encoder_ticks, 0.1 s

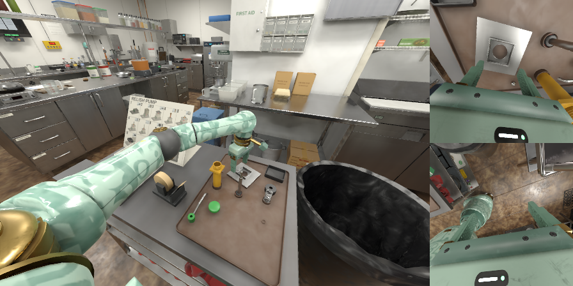R joints 19 136 -10 110 162 -93 35, 355 -446 297, 0 0 -100, 0 -100 0, 110. L joints 88 24 -78 60 114 -111 -33, 622 201 59, 0 0 -100, -97 25 0, 73. Torso joints 292. Base. Head 31 34. Camera 160 46 496, 71 43 -56, 52 -85 0
2263,3601,1932,3304,3896,985,2447,110,3046,2321,1163,2731,3339,782,1668,73,292,0,0,2048,2406,2435

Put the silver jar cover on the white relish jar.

2263,3601,1932,3304,3897,985,2447,110,3041,2276,1163,2691,3318,800,1664,73,292,0,0,2048,2405,2435
